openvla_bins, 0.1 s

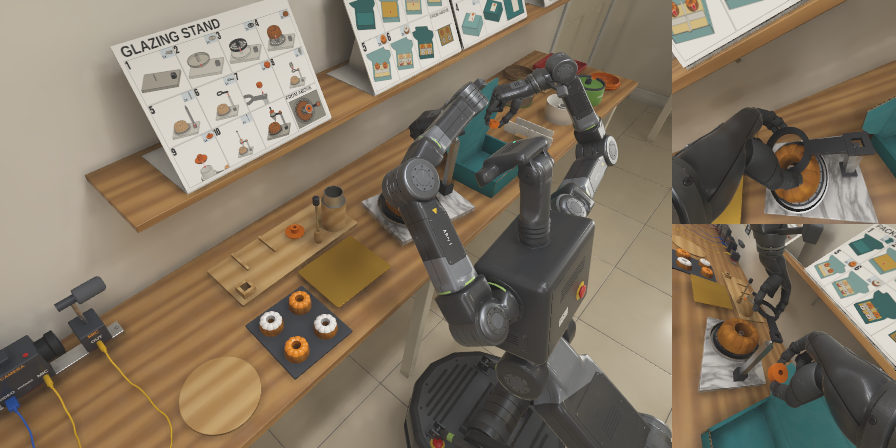R 474 -308 1346, -26 70 67, -97 -19 -18, 14, tips 17 26 124, 21 65 126, 6 45 63, -11 43 56, -22 41 51. L 278 -241 1301, 14 58 80, 79 42 -44, 73, tips 15 -4 125, 24 -92 125, 6 -93 125, -10 -42 56, -22 -42 51. Base. Camera 987, 0 -72 -69

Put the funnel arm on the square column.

128 128 128 128 128 128 0 129 128 128 128 128 128 128 128 128 128 128 128 128 128 128 128 130 129 128 128 128 155 128 128 128 128 128 128 128 128 128 128 128 128 128 128 128 128 128 128
